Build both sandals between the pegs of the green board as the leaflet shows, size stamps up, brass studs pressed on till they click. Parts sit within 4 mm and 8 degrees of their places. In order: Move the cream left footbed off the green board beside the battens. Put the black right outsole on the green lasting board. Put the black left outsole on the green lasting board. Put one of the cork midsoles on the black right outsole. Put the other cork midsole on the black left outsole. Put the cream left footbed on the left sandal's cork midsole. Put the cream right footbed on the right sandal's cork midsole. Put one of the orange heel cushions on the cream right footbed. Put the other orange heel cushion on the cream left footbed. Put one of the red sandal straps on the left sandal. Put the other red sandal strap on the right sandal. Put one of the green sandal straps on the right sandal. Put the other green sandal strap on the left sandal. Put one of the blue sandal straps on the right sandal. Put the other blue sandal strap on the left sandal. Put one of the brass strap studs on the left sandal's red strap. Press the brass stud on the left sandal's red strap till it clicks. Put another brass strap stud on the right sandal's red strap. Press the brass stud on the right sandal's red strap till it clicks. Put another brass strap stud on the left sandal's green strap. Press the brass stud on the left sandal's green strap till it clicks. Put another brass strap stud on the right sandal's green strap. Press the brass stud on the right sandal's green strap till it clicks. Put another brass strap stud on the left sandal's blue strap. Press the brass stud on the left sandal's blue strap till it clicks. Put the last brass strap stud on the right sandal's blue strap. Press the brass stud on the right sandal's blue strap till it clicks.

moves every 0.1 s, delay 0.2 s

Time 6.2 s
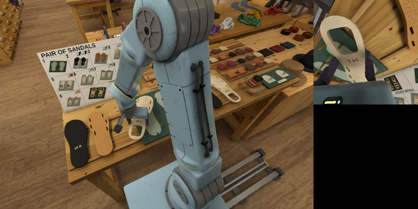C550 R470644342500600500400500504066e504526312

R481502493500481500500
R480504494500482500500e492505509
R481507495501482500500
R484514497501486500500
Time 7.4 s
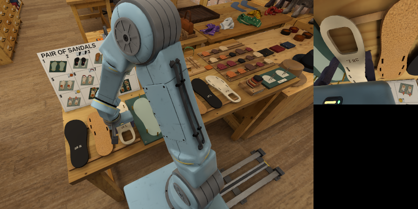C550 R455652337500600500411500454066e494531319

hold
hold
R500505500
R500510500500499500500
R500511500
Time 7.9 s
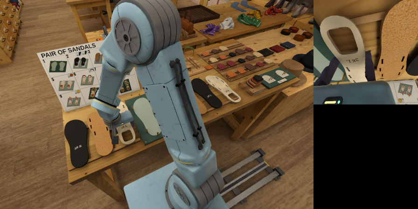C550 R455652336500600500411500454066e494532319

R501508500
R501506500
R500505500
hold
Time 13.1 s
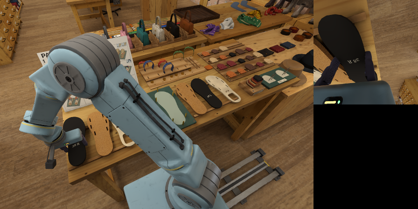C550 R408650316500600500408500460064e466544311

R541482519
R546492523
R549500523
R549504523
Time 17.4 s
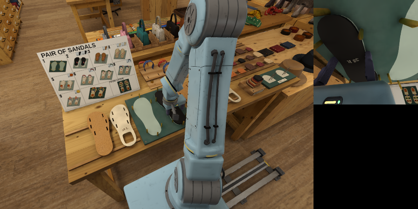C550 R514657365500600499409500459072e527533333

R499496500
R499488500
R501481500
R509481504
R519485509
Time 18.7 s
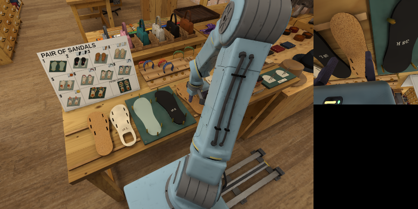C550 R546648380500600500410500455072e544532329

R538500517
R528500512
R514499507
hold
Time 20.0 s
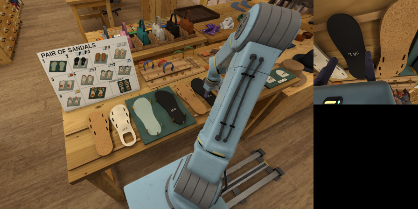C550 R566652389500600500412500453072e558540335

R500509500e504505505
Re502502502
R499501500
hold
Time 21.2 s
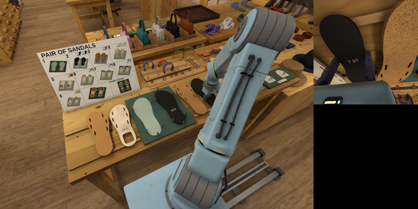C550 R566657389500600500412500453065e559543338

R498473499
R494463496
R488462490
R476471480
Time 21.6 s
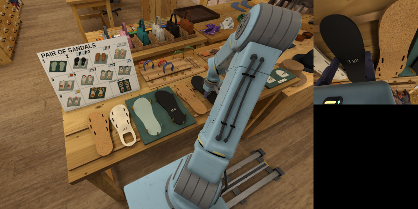C550 R565649389500600500412500453064e558540335

R466483472
R460494470
R457502470
R455506471
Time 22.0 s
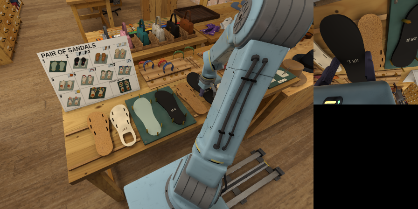C550 R553639379500600500412500453064e550530324

R453506473
R452505477
R451505481
R450505482
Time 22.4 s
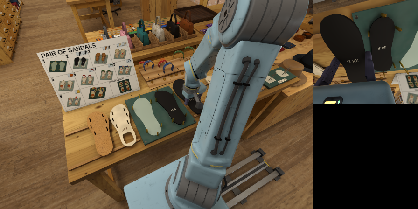C550 R533641367500600500412500453064e539526318

R450505483
R450506483
R449506483
R449505483e478503505
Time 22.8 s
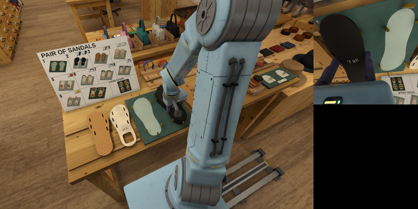C550 R511643359500600500412500453064e529525317

R451505484e478504506
R459504487500501501500e479504504
R469503490e483504502
R484502495
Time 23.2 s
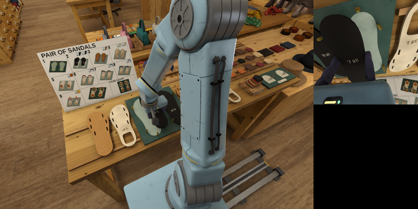C550 R489646352500600500412500453064e518526319

R496500499500500500500
R501499500
hold
R500500500
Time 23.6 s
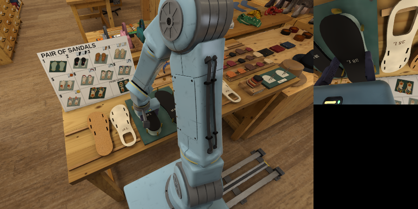C550 R483647350500600500411500454064e514527319

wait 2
R501503501501498500500
R502507501501497499500
R502512501
R500515500
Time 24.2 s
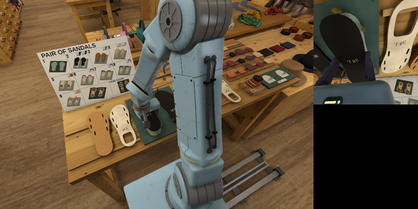C550 R484648350500600501412500452064e514527320

R500516500
R500516500
R500512500
R500508500
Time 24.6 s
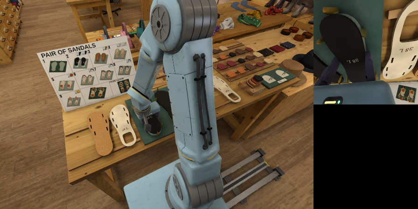C550 R484655350501600501413501452064e510530325

hold
hold
R500501500500500500510
hold
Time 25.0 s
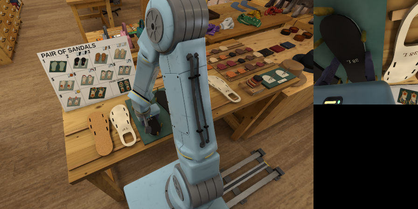C550 R484657350500600501412501452064e508532328

hold
hold
hold
R500499500
R499497499
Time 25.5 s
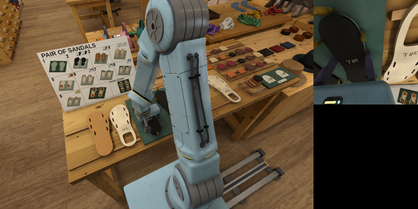C550 R484657350500600501413501452072e508532328

R499488499
R498480499
R491480496
R480485491500501500500
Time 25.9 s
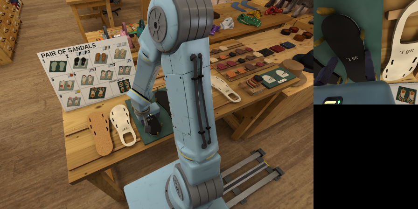C550 R483654350501600501412501452072e509531326

R467492485500502500500
R457497480500502500500
R451499479499503500500
R451499478499503501500
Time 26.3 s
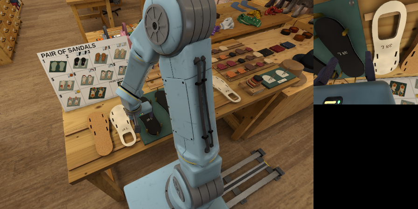C550 R472648345501600501412501453072e507528319

R452499478500503501500
R452499478500502500500
R452499478499502500500
R454499479499503500500
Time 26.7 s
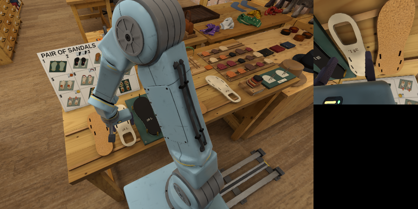C550 R451648336500600501409500458072e495530316

R462499483e480509498
R472500488500501501500
R486500494500501501500
hold
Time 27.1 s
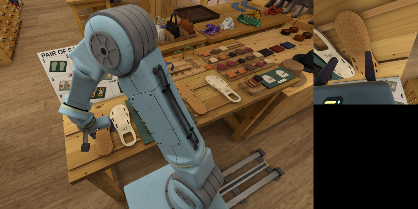C550 R433647327501600500408500460072e484534314

R500500500
hold
hold
hold
R501508500
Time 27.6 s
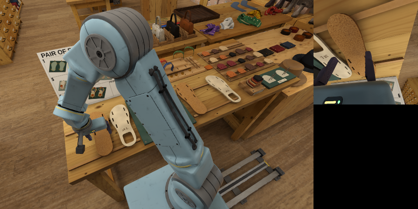C550 R430647326500600500408500461072e482535314

R501516499
R501519499
R501517500
R500513500
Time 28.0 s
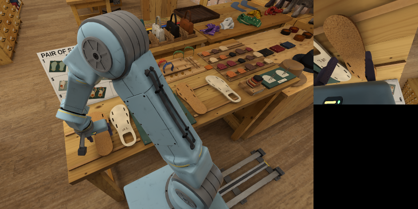C550 R431652326500600500408500461072e480536315

R500509500
R500504500
hold
hold
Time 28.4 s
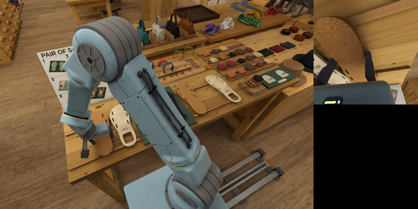C550 R431657326500600500408500461072e476539316

R500500500500500500460
R500500500500500500460
R500500500500500500460
R500500500500500500490
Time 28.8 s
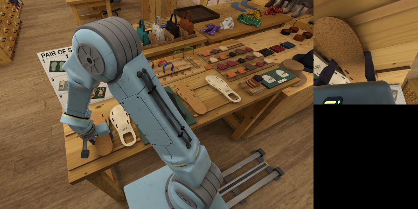C550 R431657326500600500408500461067e476539316

R501498500500500500490
R503488501500500500490
R507478504
R520477510
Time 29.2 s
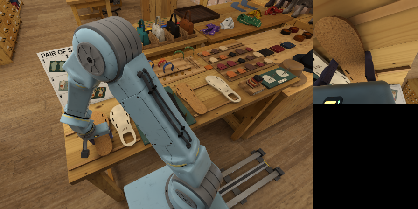C550 R431656326500600500408500461067e477539316

R533482516
R541489519
R544495521
R545498522
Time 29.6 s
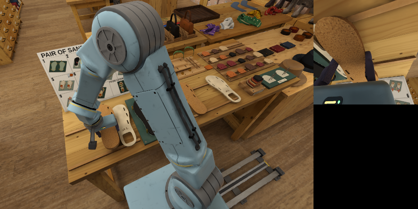C550 R442647331500600500408500461066e487533315

R545498522
R545497521
R545497522
R545497522
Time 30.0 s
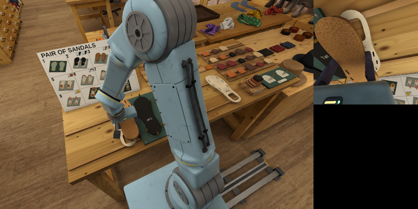C550 R461646341499600500408499461066e500529317

R545498522
R545498522
R546498521
R546498521
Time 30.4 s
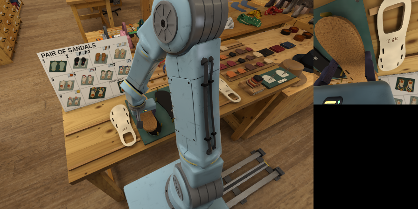C550 R481645350500600500408499461066e511526318

R545498522
R544498522
R542499520
R532504515e518504509
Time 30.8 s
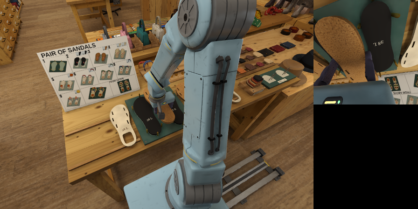C550 R502644360500600500408499461066e522526319

R520509510
R510507505
hold
hold
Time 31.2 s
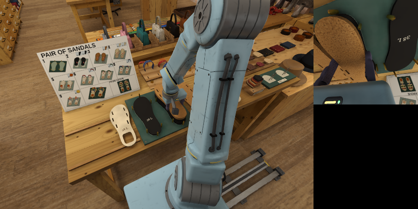C550 R514647365500600499408499461066e529527323

hold
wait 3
R500503500
R500506500501499500500
R500509500
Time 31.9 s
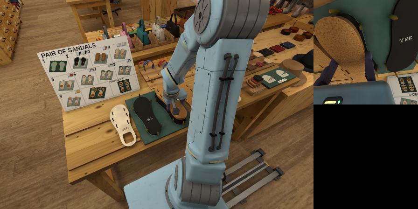C550 R514647365500600500408500461066e530528324

R500510500
R500512500
R500512500
R500510500
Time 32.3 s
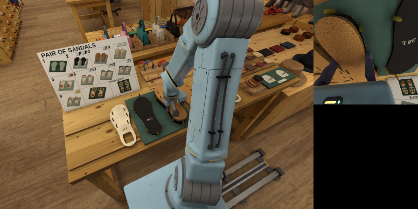C550 R514650365500600500408500460066e529529327

R500507500
hold
hold
R500500500
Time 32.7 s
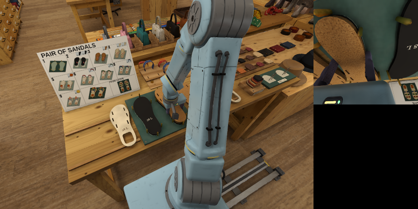C550 R514655365500600500408500460066e528531331

hold
R500500500500500500510
hold
hold
hold
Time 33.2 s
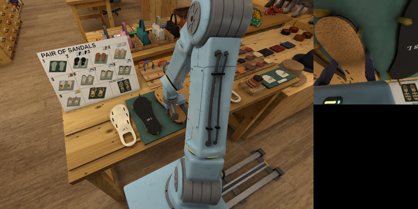C550 R514655365500600500408500460070e528532331

hold
R499499499
R498496499
R499485499
R501476501
R508478504500499500500
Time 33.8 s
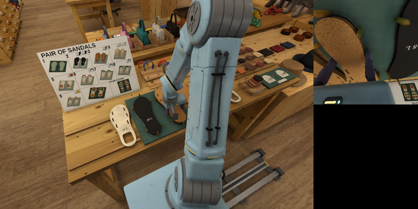C550 R514654365500600500408500460072e528531330

R517486508
R530495514499498500500
R540501518500497500500
R543504521500497500500
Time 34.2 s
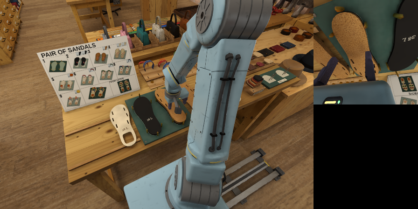C550 R517646367500600500409500459072e531527323

R542504520500498500500
R536504516500498500500
R525502511
R513500506
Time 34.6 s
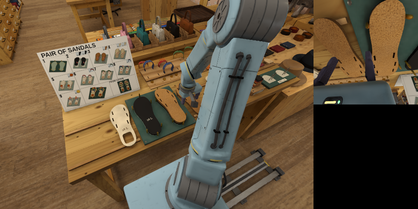C550 R535647375500600500410500456072e541530327

R504500502
hold
hold
R500500500500499500500
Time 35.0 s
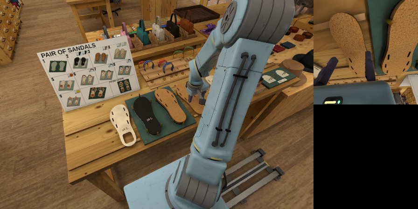C550 R542647378500600500411500454072e545532328

hold
hold
hold
R499509499
R499517498
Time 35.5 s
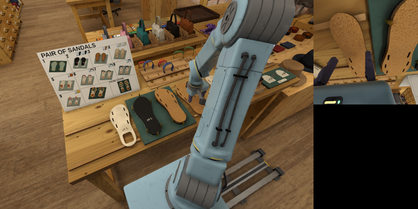C550 R542647378500600500411500454072e545532328

R500519499
R500517500
R500514500
R500509500
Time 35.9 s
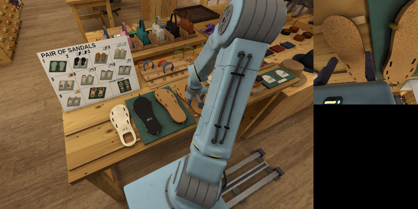C550 R542654378500600500411499454072e546534332

R500504500
hold
hold
R500500499500500500460
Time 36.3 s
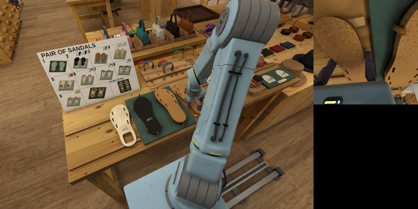C550 R542657378500600500411500454072e546537336

R500500500500500500460
R500500500500500500460
R500500500500500500490
R500500500500500500490
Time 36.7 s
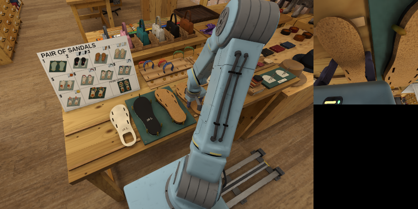C550 R542657378500600500411500454067e546537336

R500500500500500500490
R500497500
R498486499
R493474497
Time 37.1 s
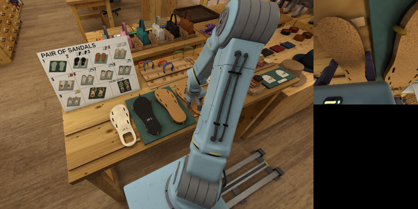C550 R542657378500600500411500454067e546537336

R482470491
R469473485
R458484480
R453496478
